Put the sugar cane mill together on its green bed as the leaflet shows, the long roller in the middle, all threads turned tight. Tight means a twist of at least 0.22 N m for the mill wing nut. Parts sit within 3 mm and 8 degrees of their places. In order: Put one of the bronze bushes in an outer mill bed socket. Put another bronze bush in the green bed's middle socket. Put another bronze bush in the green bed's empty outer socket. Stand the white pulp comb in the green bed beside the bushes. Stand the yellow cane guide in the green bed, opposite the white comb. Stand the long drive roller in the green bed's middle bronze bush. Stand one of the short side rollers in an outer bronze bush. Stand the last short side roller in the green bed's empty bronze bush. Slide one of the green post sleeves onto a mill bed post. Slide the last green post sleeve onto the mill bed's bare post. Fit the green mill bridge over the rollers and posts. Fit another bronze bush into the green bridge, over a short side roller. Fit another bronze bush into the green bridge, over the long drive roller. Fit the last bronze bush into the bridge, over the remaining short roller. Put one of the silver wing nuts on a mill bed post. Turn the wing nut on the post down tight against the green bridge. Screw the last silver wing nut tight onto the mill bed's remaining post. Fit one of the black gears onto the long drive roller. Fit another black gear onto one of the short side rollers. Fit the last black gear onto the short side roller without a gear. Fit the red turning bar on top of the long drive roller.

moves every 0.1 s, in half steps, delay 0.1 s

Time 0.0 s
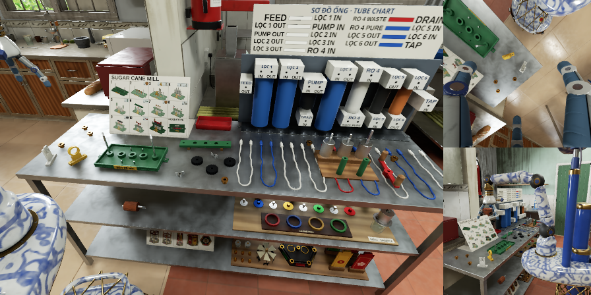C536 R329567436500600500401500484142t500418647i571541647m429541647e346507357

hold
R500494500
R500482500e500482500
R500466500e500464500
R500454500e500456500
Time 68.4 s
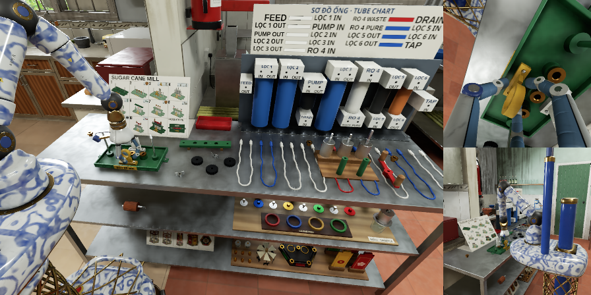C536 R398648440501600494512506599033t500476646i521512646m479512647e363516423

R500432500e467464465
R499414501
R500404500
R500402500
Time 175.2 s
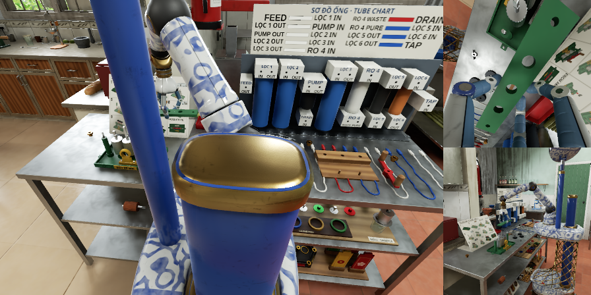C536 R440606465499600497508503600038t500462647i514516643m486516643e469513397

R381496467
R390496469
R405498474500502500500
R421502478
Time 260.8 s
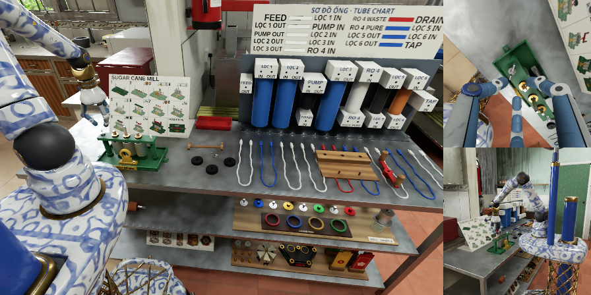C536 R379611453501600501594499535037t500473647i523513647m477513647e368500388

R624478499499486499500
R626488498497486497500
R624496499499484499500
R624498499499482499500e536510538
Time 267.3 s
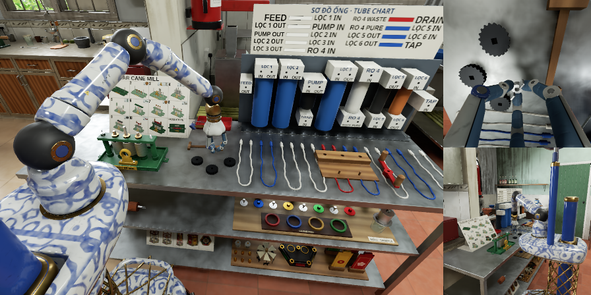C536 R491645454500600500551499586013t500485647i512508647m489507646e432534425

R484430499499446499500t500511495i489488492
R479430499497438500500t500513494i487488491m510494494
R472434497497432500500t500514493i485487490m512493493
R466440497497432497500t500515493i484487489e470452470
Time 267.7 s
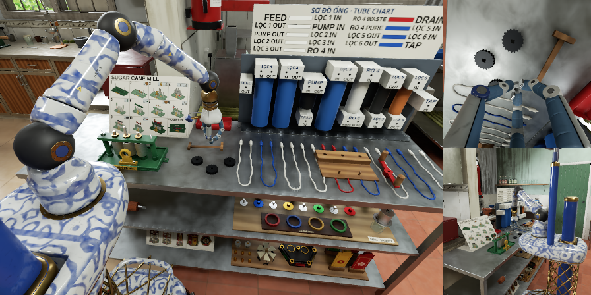C536 R487631454501600501514499599012t500485647i513507647m489507645e429523418

R458450497496432499500e467456470
R450456496496430499500e472458469
R448464496497430500500
R445472496497430500500
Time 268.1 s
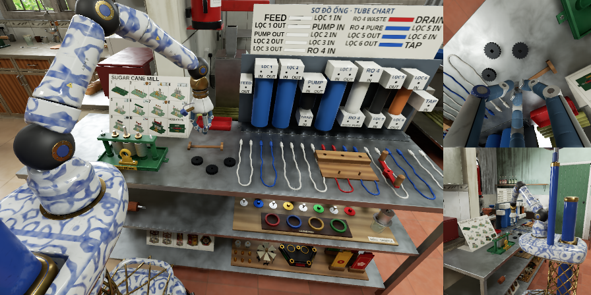C536 R478619453503600500461501592012t500485647i513507647m490507645e423512411

R442480496494430500500
R441484495494430500500
R441490495496430499500
R438494495496430499500i485486489
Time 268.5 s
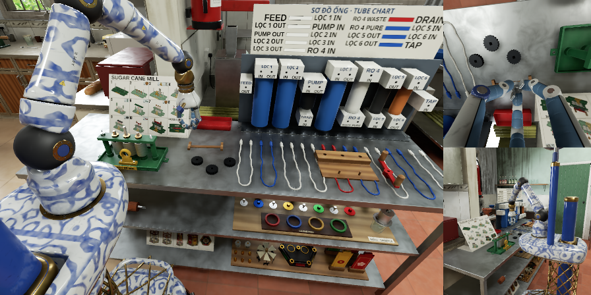C536 R466615452504600500419504559012t500485647i513507647m490507645e418505404

R436498496494432500500
R435500495494432500500
R435500495496432499500
R432498495496432499500
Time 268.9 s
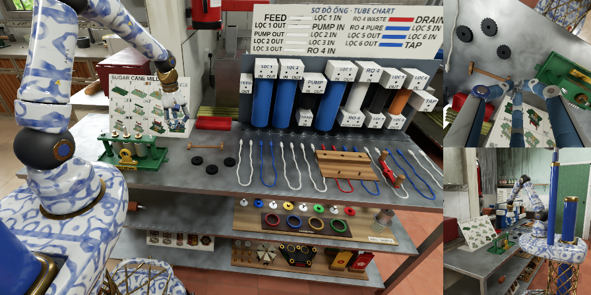C536 R452614450506600499401506510012t500485647i513507647m490507645e414500398

R428500493494432500500
R425502493494436500500t501515492m511493494
R426504495494442500500
R432508495494450500500
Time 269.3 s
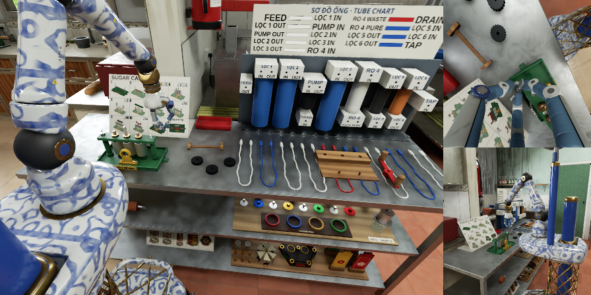C536 R436614449508600499409507460012t500485647i513507647m490507645e409497393

R449516497497464500500
R467522496499478501500e487504510
R484518499499490501500
R496512499t501515492m510494494
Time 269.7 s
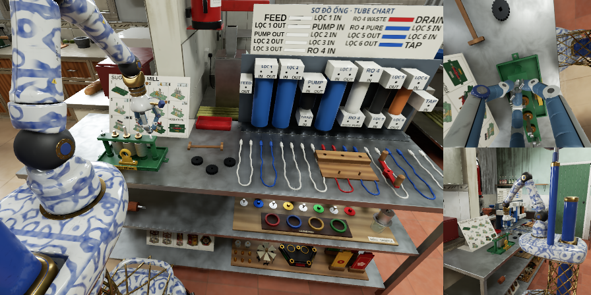C536 R425617448508600499424506435012t500485647i513507647m490507646e406497393

hold
hold
hold
hold
hold
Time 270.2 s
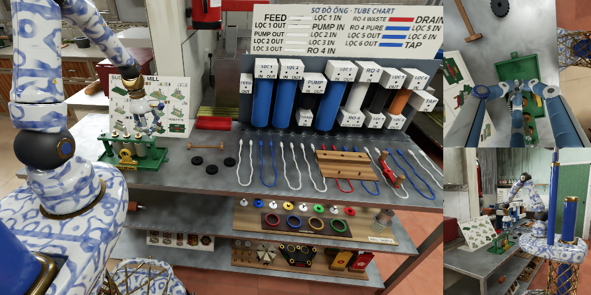C536 R425619447508600499425505434012t500485647i513507647m490507646e406497394

hold
R499502501501500501500
R499506504t501515492i485485489m509494495
R500512503500500503500
R499514501500500503500
R499514501
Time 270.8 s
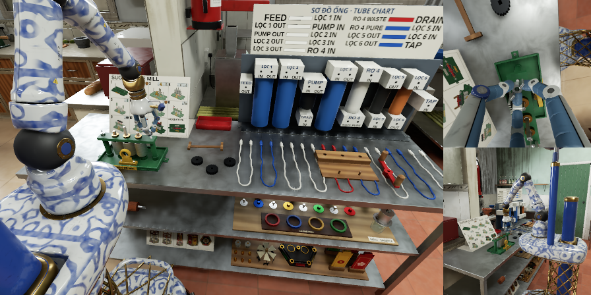C536 R424620448507600499425505434012t500485647i513507647m490507646e406498396

R499514501
R500512500
R500510500500504500500
R500506500501522501500
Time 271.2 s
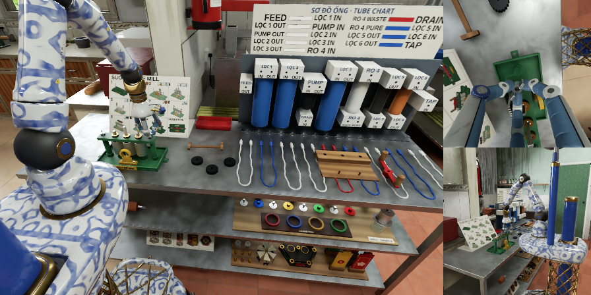C536 R424623448506600499425504434012t500485647i513507647m490507646e407499398

R500500503503546500500
R500500503500572500500t501515492m508493496
R501500501500586500500
R501500501500578500500t501515492i484487489m507493496
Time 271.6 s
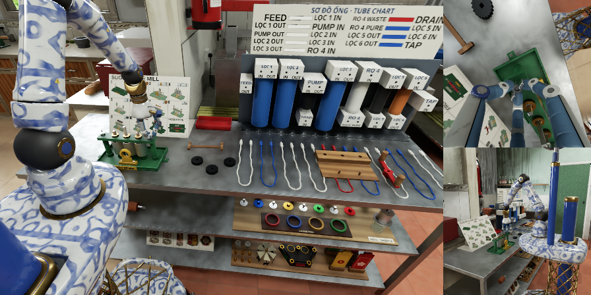C536 R424624448505600498408504462012t500485647i514506647m490507646e405500399

R501500501500560500500t501515492
R500500500500532500500t501515492
R500500500t501515492
R500500500500502500500t501515492m506493496
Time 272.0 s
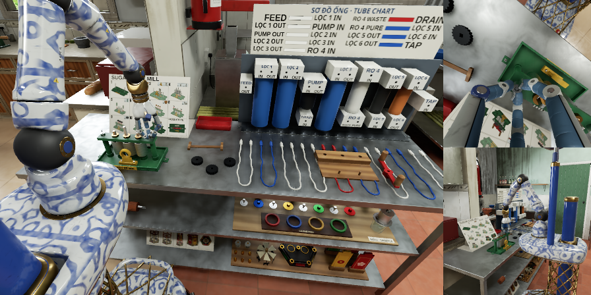C536 R424624448504600496400504506012t500485647i514506647m490507646e403500401

Rt502515492
Rt502515492i483487489
Rt501512494i487490492m505495497
Rt500504498i496496498m502498499
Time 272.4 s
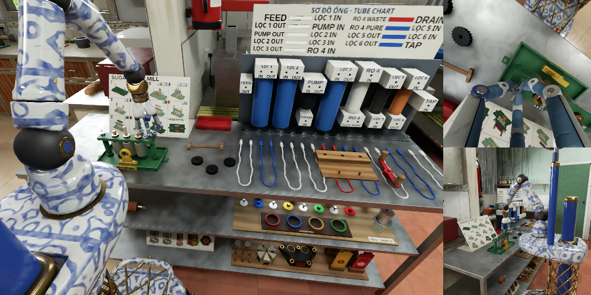C536 R424624448504600496400504507012t500485647i513506647m490507646e403500401

Rt500499500i501500500m500501500
R501500496501500501500t500499500i501500500m499501500
R501498493t500499500i502501500m498501500
R504496490503500503500t500498500i502501500m498501500
R506496489504500501500t500495500i506502500m495503500
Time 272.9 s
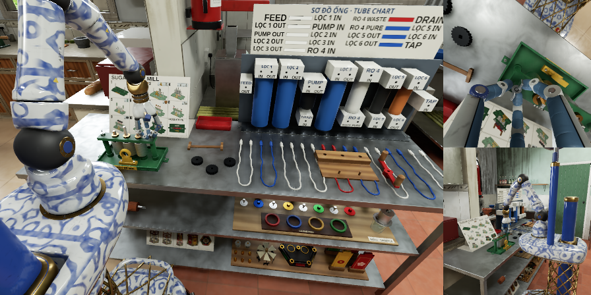C536 R424624448503600497400503507017t500483647i514508647m487508647e404500400

R504494487504500501500t500490499i511506499m489506499
R504494487503500503500t500488499i515508499m486508498
R508494491503500503500i510506500m487507498
R514496497i504503500m494503500
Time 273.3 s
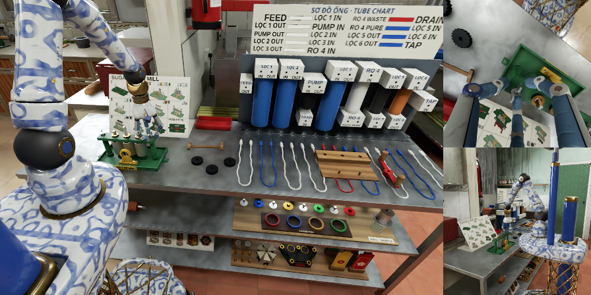C536 R425623445501600499400502507038t500473646i524513646m477514646e405498397

R518498498i499500500m500499501
R523498497m503498501
R525500491m503496500
R523500486m504495500
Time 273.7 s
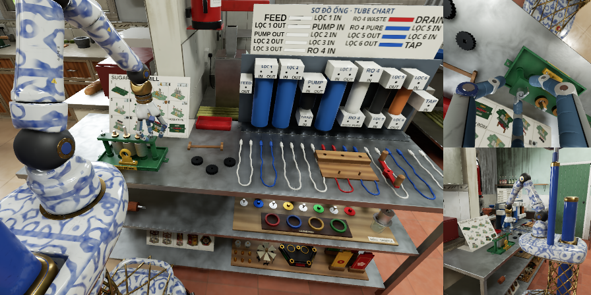C536 R429622445501600500400501507050t500469646i528516646m471519647e407498396

R515500479
R510500473500500500500m504493499
R504500470m506493498
R497500469
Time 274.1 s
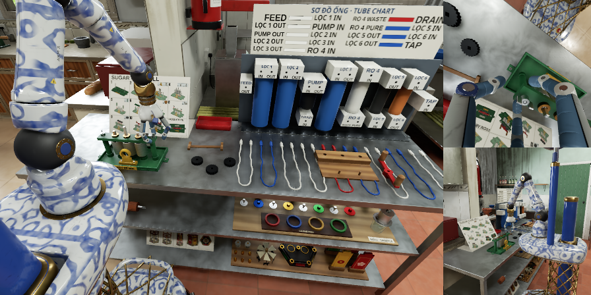C536 R432622441501600501400501507050t500469646i527516646m469517648e408497394

R484500473m508497498
R474500480m507499499
R470500493
R467500504
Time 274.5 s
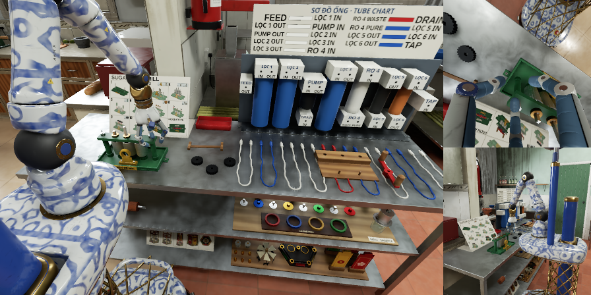C536 R430622435501600501400501507045t500469646i527516646m474510646e407496390

R472502514m501504500
R477502520m499507501
R485502524m497509501
R493502527m495510502
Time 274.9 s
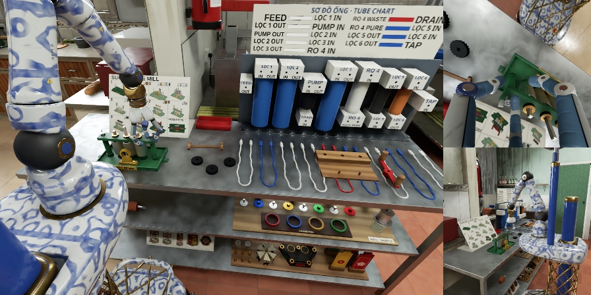C536 R424622438501600500400501507041t500469646i527516646m479508644e405496391

R502502530m493509502
R509502525m492507502
R517500520m493504502
R521498515m494502502
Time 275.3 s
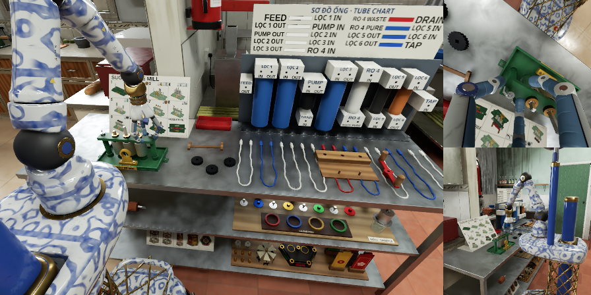C536 R424623443501600500400501507046t500469646i527516646m477520646e405497395

R525500508
R527500501m496499501
R524500493m497497500
R521500484m498495500
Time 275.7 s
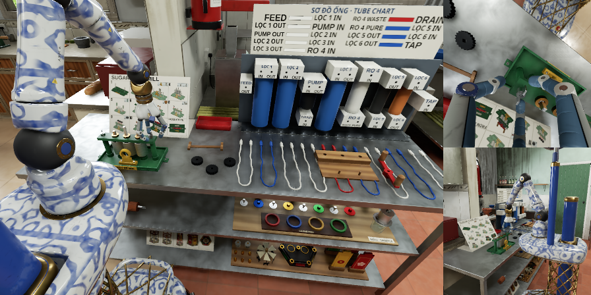C536 R429623445500600500400500506050t500469646i527516646m473524647e408498396

R518500479m500493499e499496493
R514500474m502491499
R504500470m505489499
R496502467m507488498
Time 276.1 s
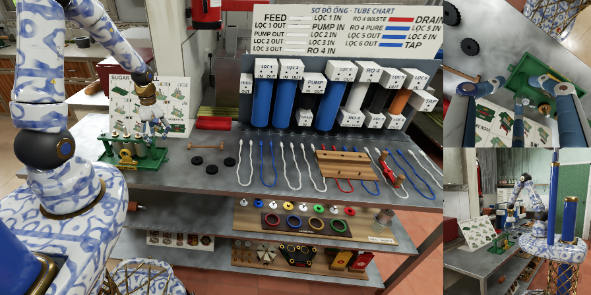C536 R432622441500600501400500507053t500469646i527516646m466522648e408498395

R486500472m510490498
R476500479
R470500490m507496498
R469500503m506499498
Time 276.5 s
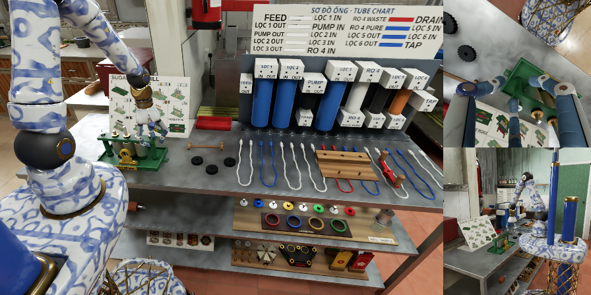C536 R430623436501600501400501507047t500469646i527516646m470509647e407496391

R472502511m505502499
R476502518m502506501
R483502523m499510502
R490502527m496512503
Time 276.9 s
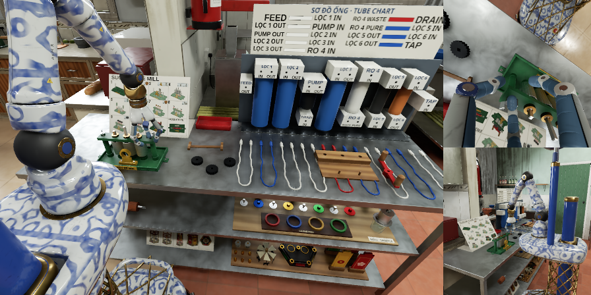C536 R425623437501600501400501507041t500469646i527516646m478502643e405496391

R497502528m493513504
R504502527m491514504
R514502523m490512504
R521502518m491508502
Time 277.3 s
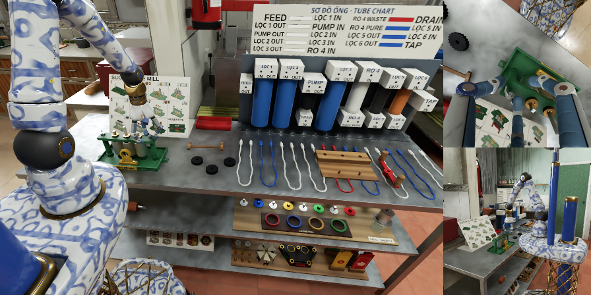C536 R424623443501600500400501507044t500469646i527516646m478515645e405497395

R518500510m494504501
R516498504m496502501
Rm498499501
R504500499m500495500
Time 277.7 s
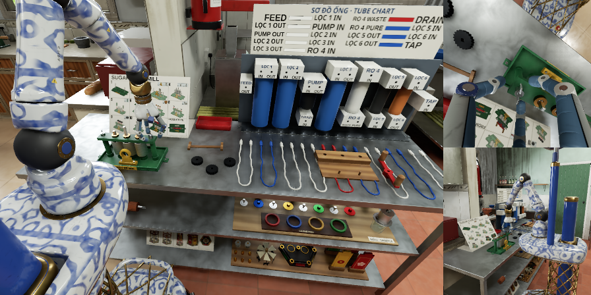C536 R428623445501600500400501506052t500469646i527516646m471526647e406498397

Rm501493500
Rm502492499
Rm502491499
Rm503491499
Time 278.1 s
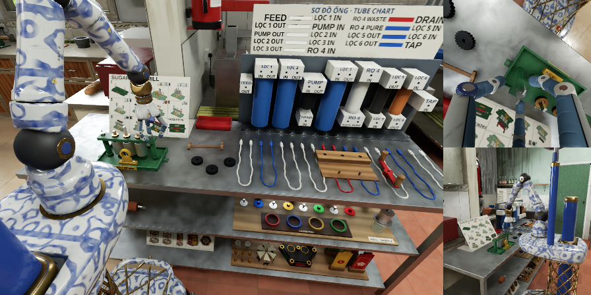C536 R428623445501600500400501506051t500469646i527516646m470523648e407498396

R504500499m503490498
R511500497m503490498
R516500493
R520500489m504493498
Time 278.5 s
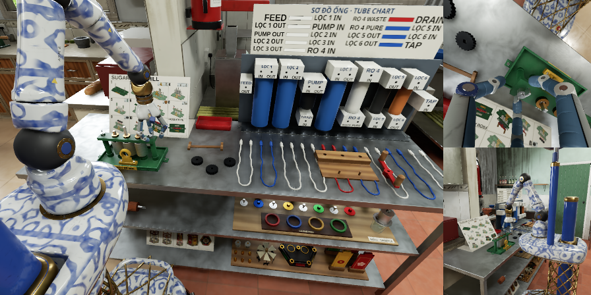C536 R429623445501600500400501507048t500469646i527516646m471517647e407498397

R518498482
R513500476
R506500472m505496499
R498500470m506497499
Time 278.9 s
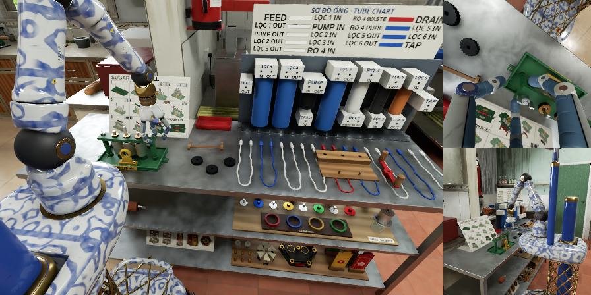C536 R432623441501600501400501507047t500469646i527516646m470512646e409498395

R487500473m505498499
R477500477
R472500489m503501500
R469500500m505505500
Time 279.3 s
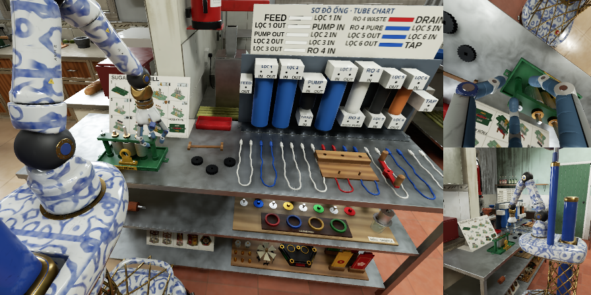C536 R430623436501600501400501507045t500469646i527516646m472508646e408496391

R470500510m504507500
R476500518m502510501
R482502524m498508502
R490502527m496510502
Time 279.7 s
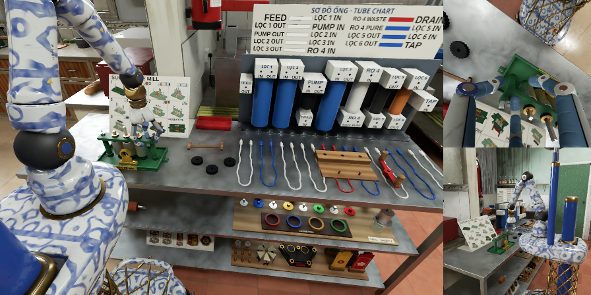C536 R425623437501600501400501507041t500469646i527516646m479509644e405496391

R497502528m494509502
R504502527m493508502
R514500523m493504502
R521500518m495503501
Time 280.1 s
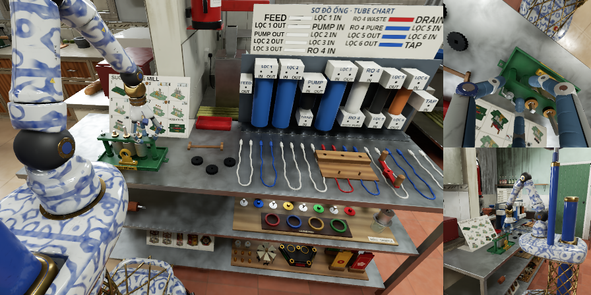C536 R424623443501600500400501507046t500469646i527516646m477520646e405497395

R526500511m494498501
R525500503m494496501
R525500494m495494501
R524500487m496494501
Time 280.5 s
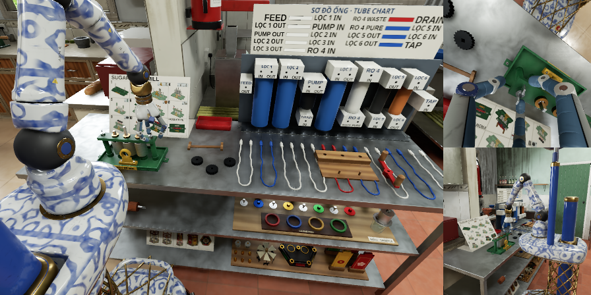C536 R428623445500600500400500506049t500469646i527516646m473523647e407499397

R518500482m499494500
R514500474m501492499
R508500472m503491498
R500500469m506492498
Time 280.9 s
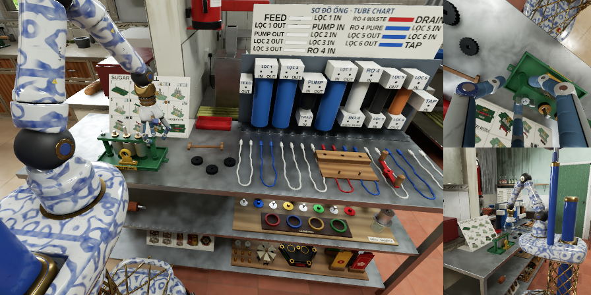C536 R432623442501600501400500506052t500469646i527516646m467520648e409498395

R489500472m508494498
R479500476m509495498
R472500486m508497498
R469500497m508501499
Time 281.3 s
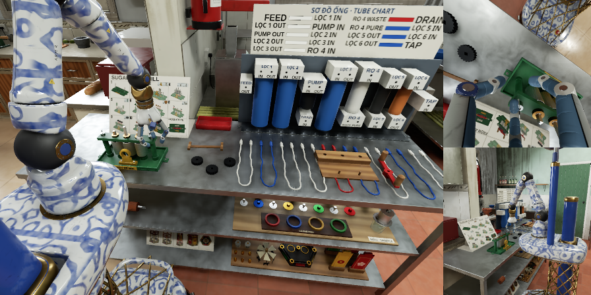C536 R431623436501600501400501507048t500469646i527516646m469511647e408496391

R470500510m507504499
R473500519m505507500
R480502523m501509501
R489502526m497509503
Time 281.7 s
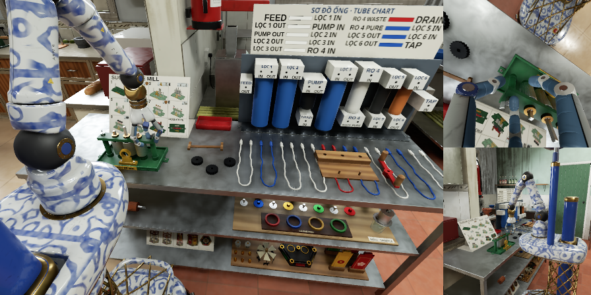C536 R425623437501600501400501507041t500469646i527516646m479507644e406496391

R497502528m495510503
R503502528m492509504e496510521
R511502525m491507503
R518500518m492504502
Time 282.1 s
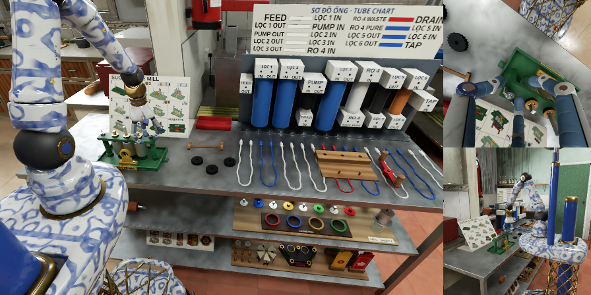C536 R424623442501600500400501507044t500469646i527516646m479517646e405497395

R521500510m494502501
R517500506m495501501
R501500504m495498501
R484502504m495496500
